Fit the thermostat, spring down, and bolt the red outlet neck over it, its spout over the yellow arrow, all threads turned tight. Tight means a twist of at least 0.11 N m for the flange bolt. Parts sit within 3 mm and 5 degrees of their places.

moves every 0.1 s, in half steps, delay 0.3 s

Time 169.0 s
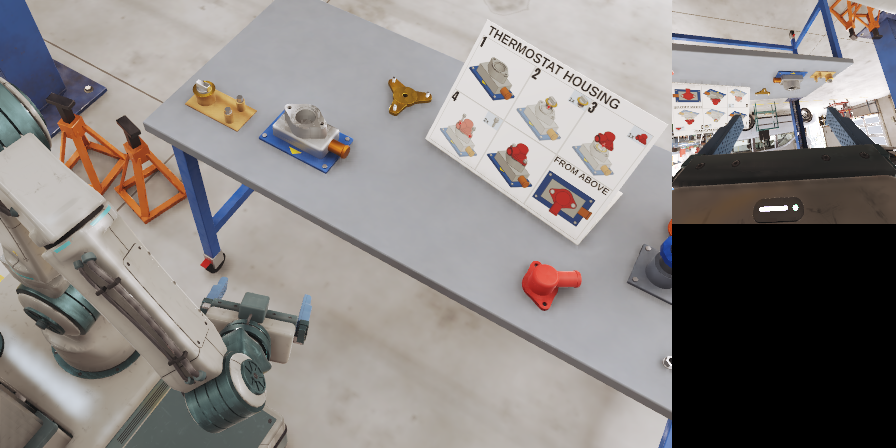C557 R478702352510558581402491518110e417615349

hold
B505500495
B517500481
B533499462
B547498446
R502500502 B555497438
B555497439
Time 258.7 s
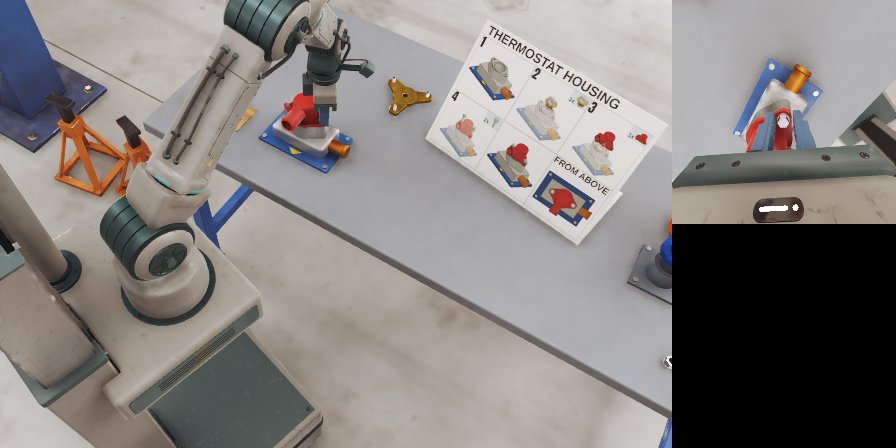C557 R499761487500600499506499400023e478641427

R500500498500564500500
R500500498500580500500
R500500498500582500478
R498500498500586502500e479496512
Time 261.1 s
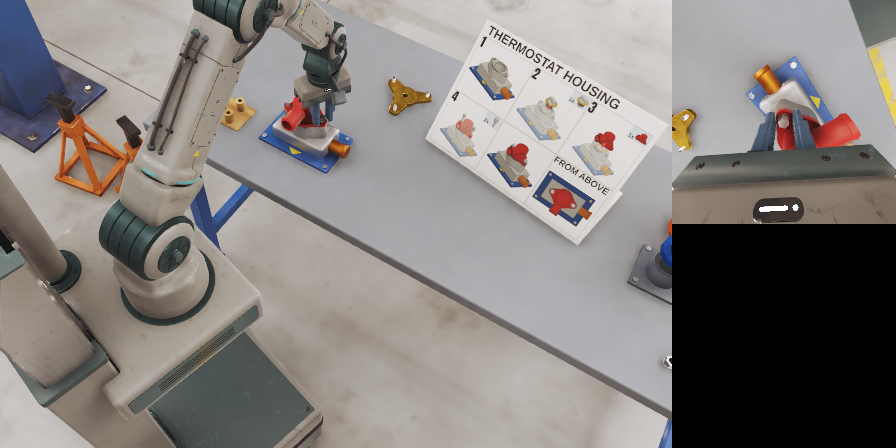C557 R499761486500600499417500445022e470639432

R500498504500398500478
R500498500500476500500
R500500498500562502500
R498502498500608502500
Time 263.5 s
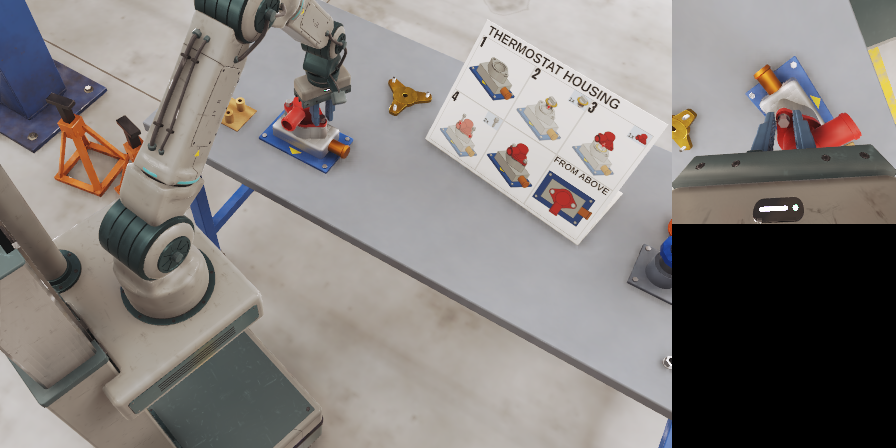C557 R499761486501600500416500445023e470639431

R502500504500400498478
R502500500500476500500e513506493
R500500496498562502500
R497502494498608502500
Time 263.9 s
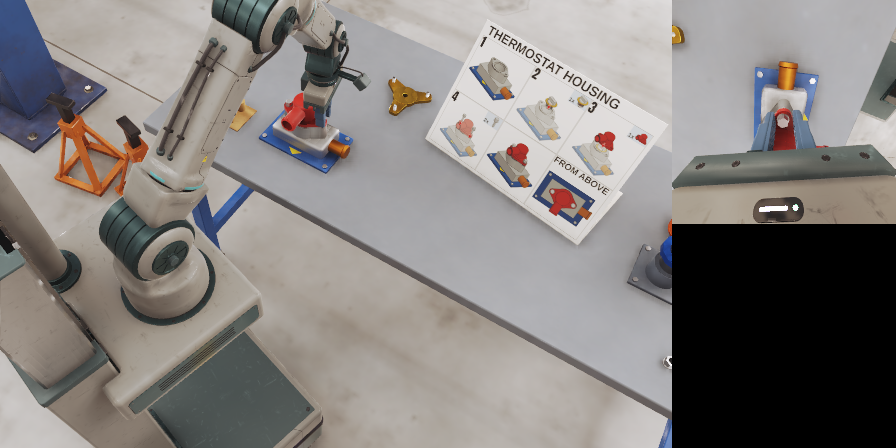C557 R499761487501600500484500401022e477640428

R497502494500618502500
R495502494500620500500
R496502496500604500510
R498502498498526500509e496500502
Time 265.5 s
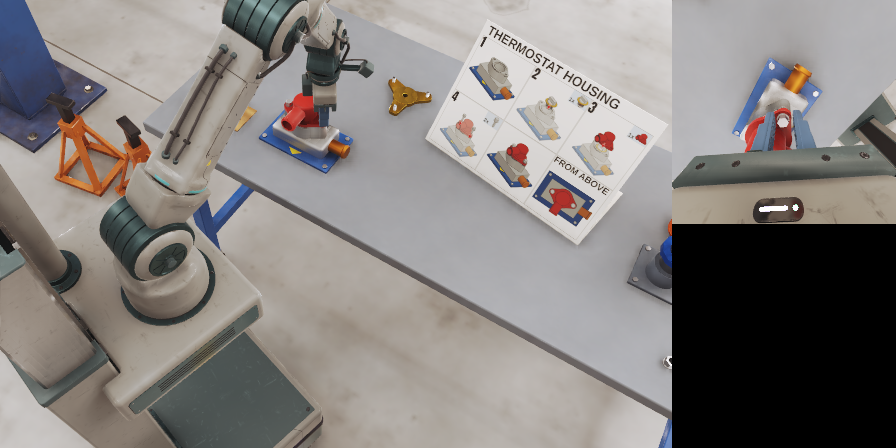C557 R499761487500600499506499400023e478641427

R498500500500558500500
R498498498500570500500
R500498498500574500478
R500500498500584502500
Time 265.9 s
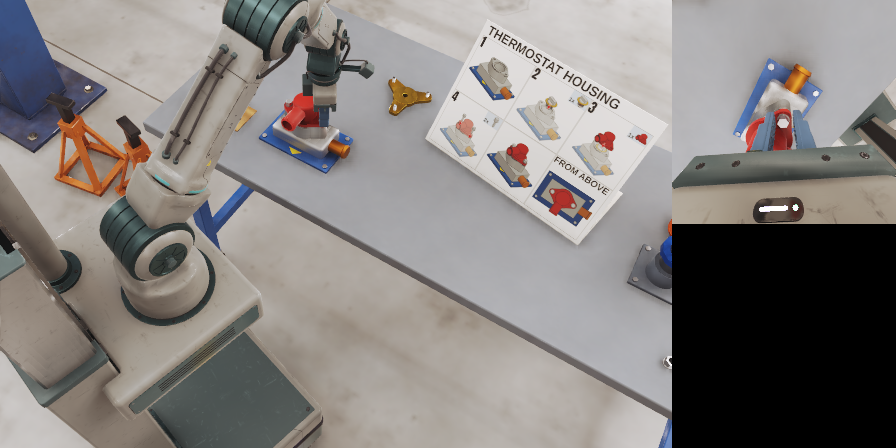C557 R499761487500600499498499400023e478641427

R500500498500596502500
R498500496500602500500
R498500498500588500510e475496514
R500500498500516500500
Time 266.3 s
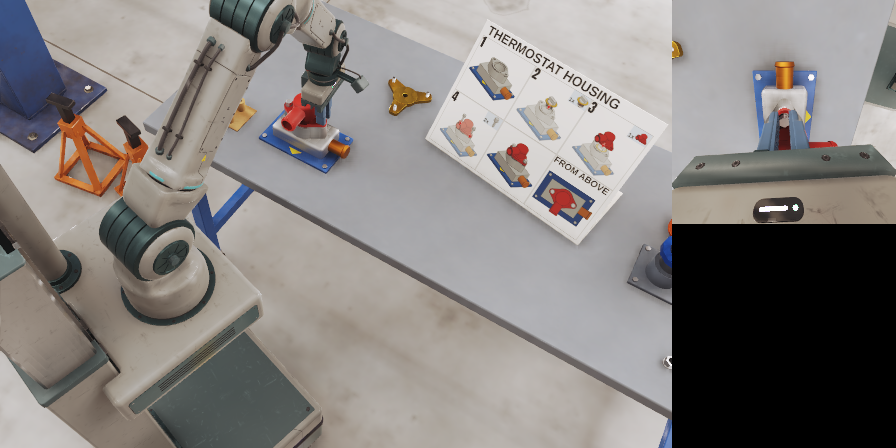C557 R499761487500600499439499420012e471639431

R502500500500436500500
R504500502500392498500
R502500504500382498500
R500500504500382498500e540510476
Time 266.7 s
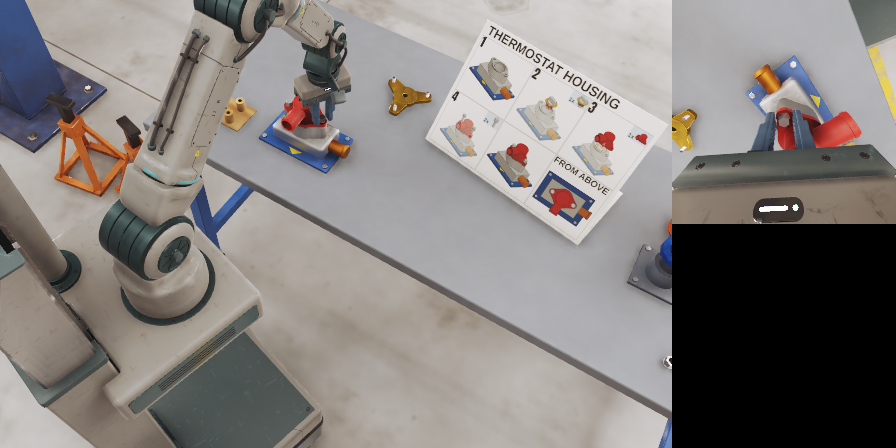C557 R499761486500600499416500445022e470639431

R502498502500398500478
R502498500500476500500
R500500498500562502500
R498502496500608502500
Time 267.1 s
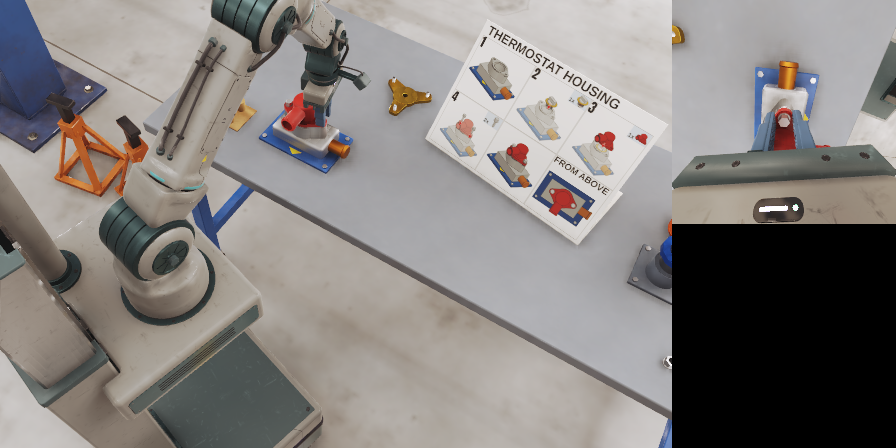C557 R499761487501600499484499401022e477641427

R498502496500618502500
R498502496498618500500
R498502496498602500510e472496519
R500502498500524500500
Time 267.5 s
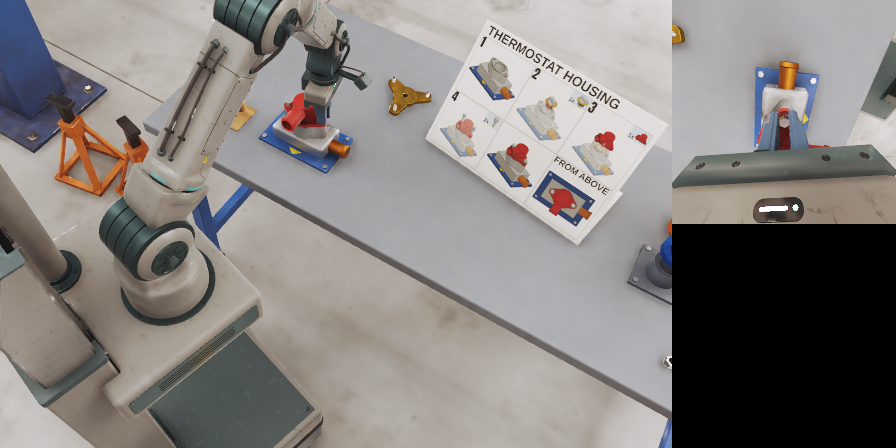C557 R499761486500600500446500416012e472639430

R502500500500440500500
R502498502500392498500
R502498504500382498500
R502500504500382498500e540510476
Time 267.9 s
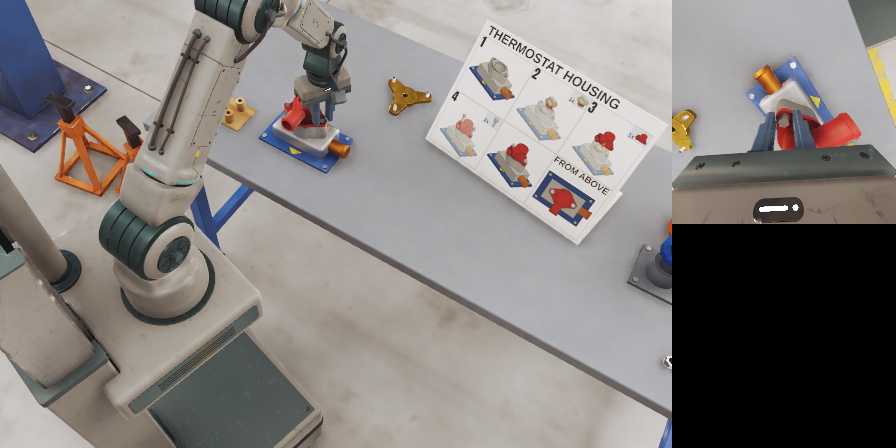C557 R499761486500600499416500445022e470639431

R502500504500400500478
R500500500500476500500
R498500498500562502500
R498500496500608502500
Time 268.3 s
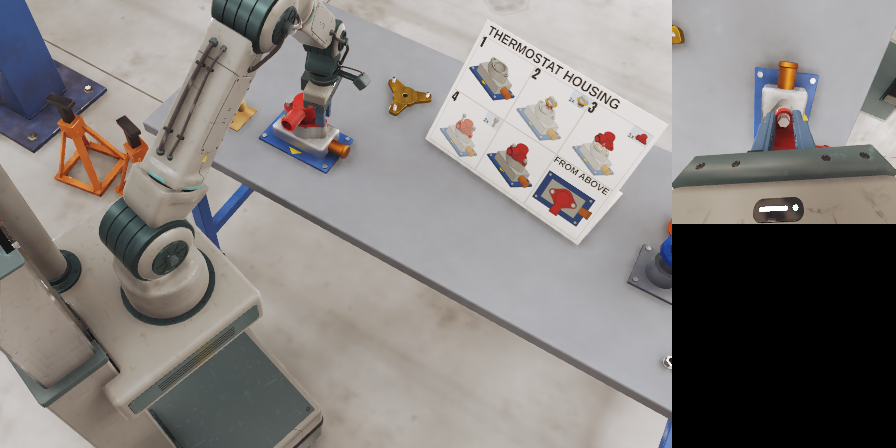C557 R499761487501600499484499401022e477641427

R498500496500618502500
R498500496500618500500
R498502496500604500510e471496517
R498500498500524500500
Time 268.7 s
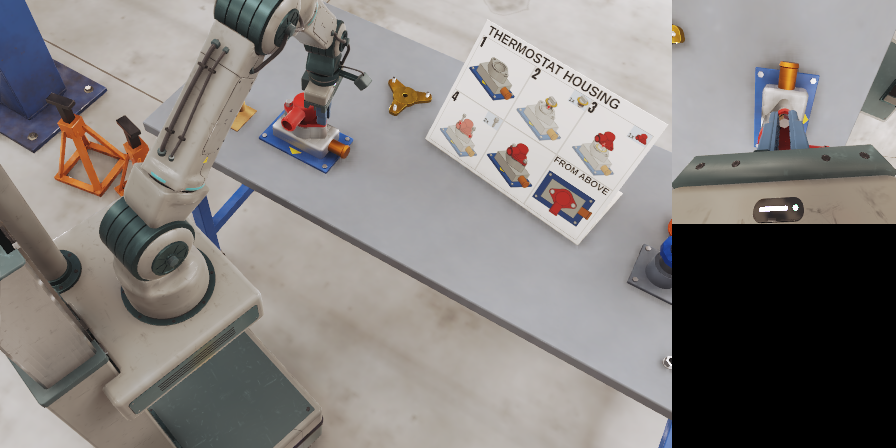C557 R499761486500600499446500416012e472640430

R502500500500438500500
R504498502500392500500
R504500504500384498500
R502498504500384498500
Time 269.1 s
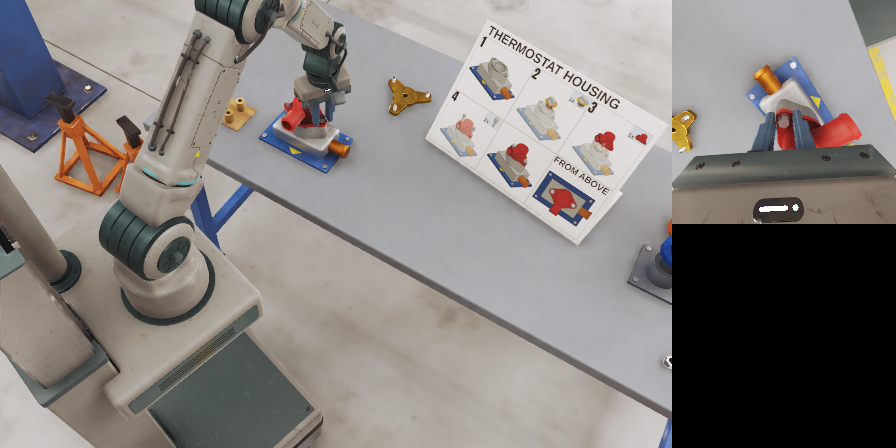C557 R499761486500600500417500445022e470639431

R500498504500398498478
R500500500500476500500e513504493
R500502498500562502500
R498502496500608502500
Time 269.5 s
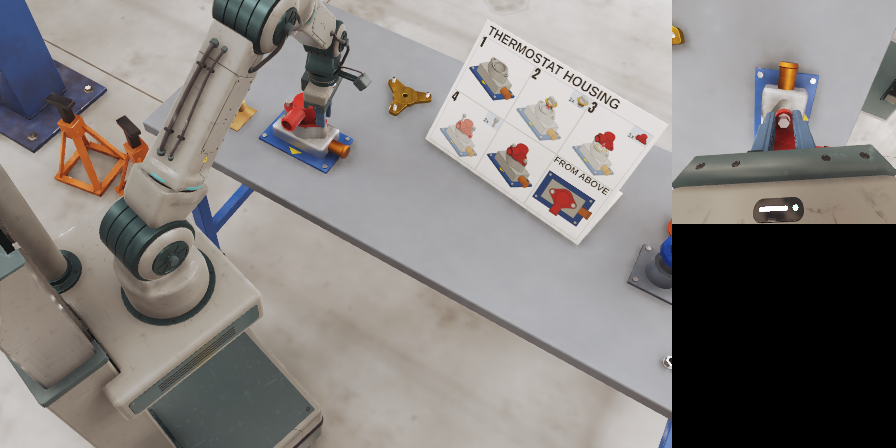C557 R499761487500600499474499403022e475640428

R498502496500618502500
R496502496500618502500
R496502496500602500510
R498502498498524500500e496500504
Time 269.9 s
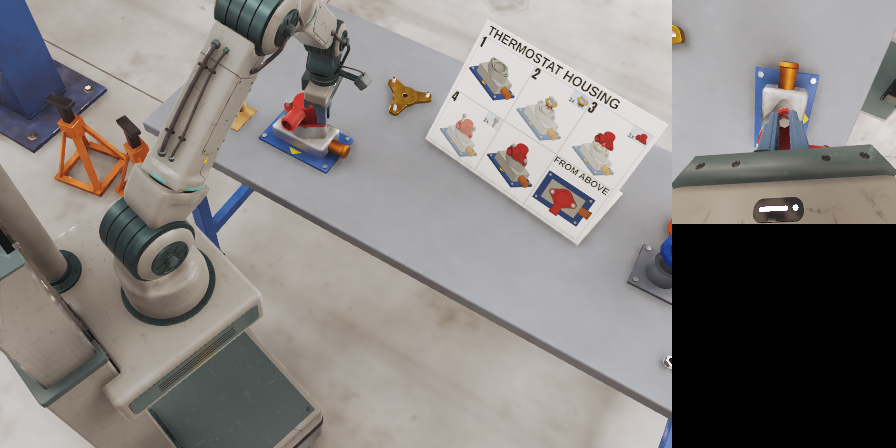C557 R499761487500600500455500411012e474640429

R502500502500440500500
R506500501500392500500
R504500504500382498500
R500498504500382498500
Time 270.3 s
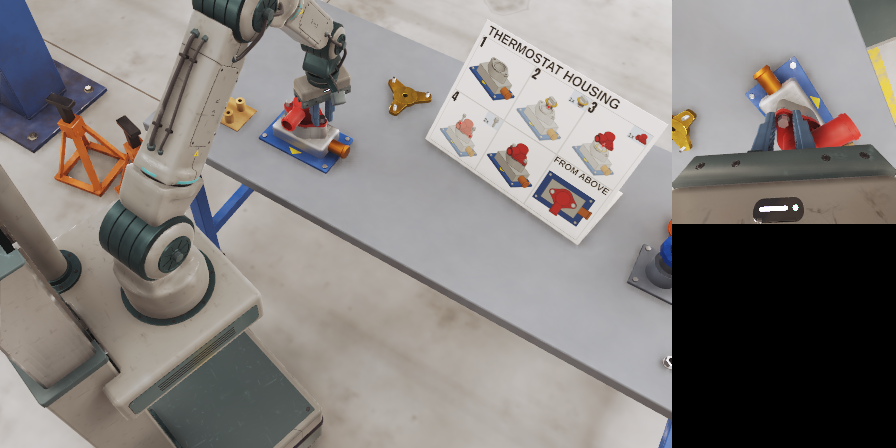C557 R498761486500600499416500445022e470639431

R500498502500398500478
R502500500500476500500e513504493
R500502500500562500500
R499502494500610500500
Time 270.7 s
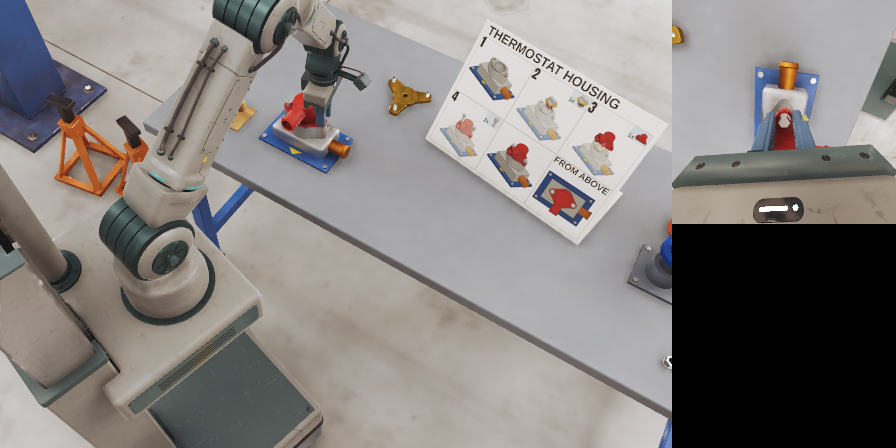C557 R499761487500600499484499401022e477641428

R497502494500618502500
R498502496500618502500
R498502496500602500510
R500502498500526500500e496500502
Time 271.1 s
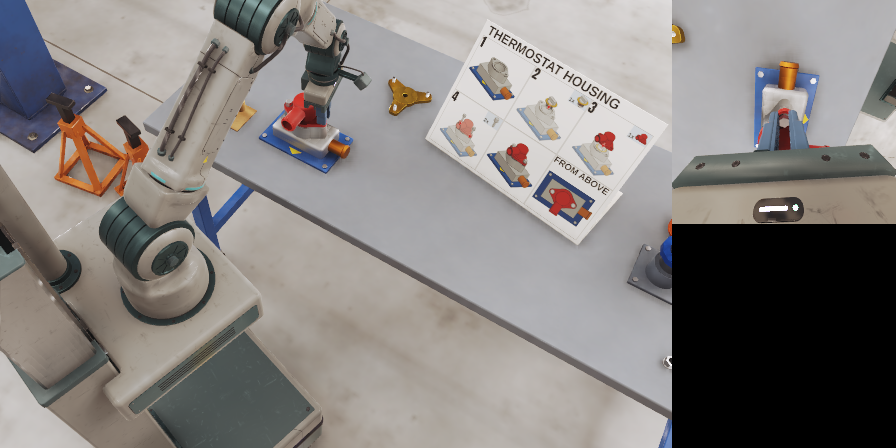C557 R499761487500600499446500416012e472639430

R502500500500440500500
R504500502500392498500
R502498504500382498500
R501498506500382498500
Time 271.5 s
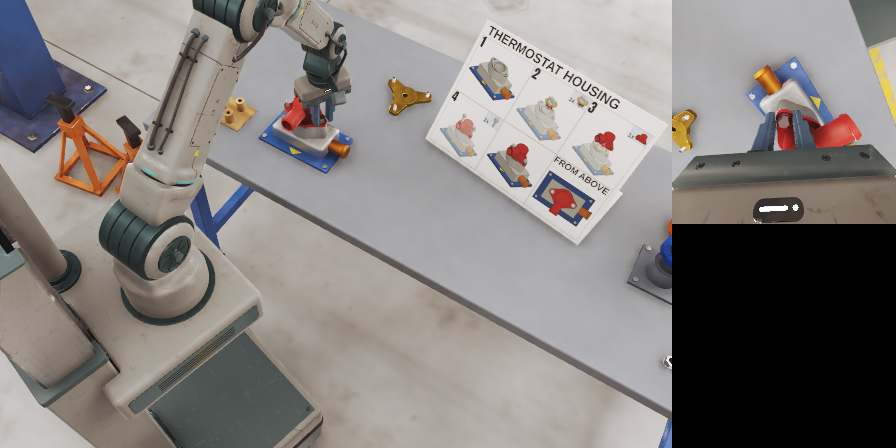C557 R499761486500600500416500445022e470639431

R502498504500392500500e538510478
R500500502500430500500
R500500500500472500500
hold
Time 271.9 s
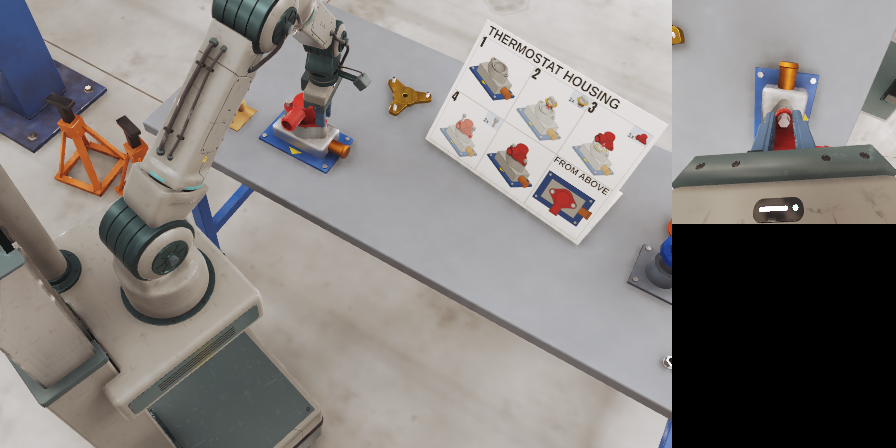C557 R499761487501600500484500401022e477641427

hold
R500500498500548500478
R500502498500594500500
R495502494498616502500
